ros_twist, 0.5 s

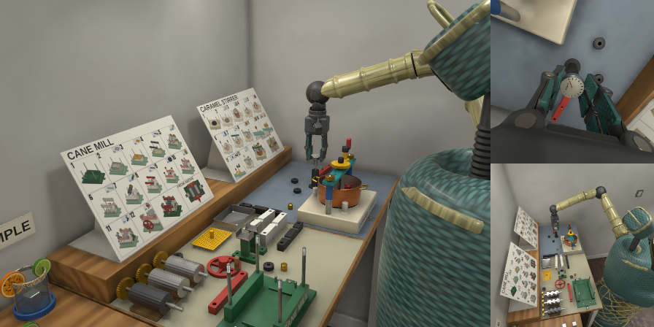R 792 -302 131, 0 0 -100, 84 54 0, 36. Base. Camera -284 712 632, 79 -51 -34, -55 -83 -3

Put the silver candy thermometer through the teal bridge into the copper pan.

twist: {linear: {x: -0.014, y: 0.008, z: 0.204}, angular: {x: 0.00, y: 0.00, z: 0.00}}
gripper: {position: 0.031}
cmd_vel: {linear: {x: 0.000, y: 0.000}, angular: {z: 0.000}}
